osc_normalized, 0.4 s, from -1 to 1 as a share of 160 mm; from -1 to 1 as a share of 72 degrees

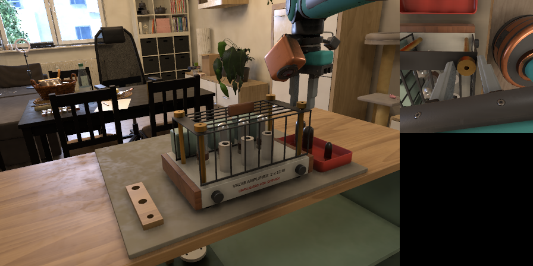R 429 -479 215, 0 0 -100, -99 14 0, 34. Camera 146 177 399, 65 -67 -35, -73 -68 -6

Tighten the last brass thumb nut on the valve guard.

[0.001, 0.000, -0.002, 0.001, 0.000, 0.019, 0.39]
